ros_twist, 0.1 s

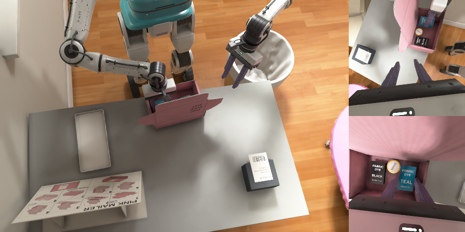R 474 -119 824, 15 0 -99, -3 -100 0, 54. L 505 161 987, 25 -28 -93, -92 -38 -13, 50. Base. Camera 953 -232 2083, -31 12 -94, 29 96 2

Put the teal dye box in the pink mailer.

right_twist: {linear: {x: -0.002, y: 0.003, z: -0.095}, angular: {x: 0.00, y: 0.00, z: 0.00}}
right_gripper: {position: 0.051}
left_twist: {linear: {x: 0.000, y: 0.000, z: 0.000}, angular: {x: 0.00, y: 0.00, z: 0.00}}
left_gripper: {position: 0.050}
cmd_vel: {linear: {x: 0.000, y: 0.000}, angular: {z: 0.00}}
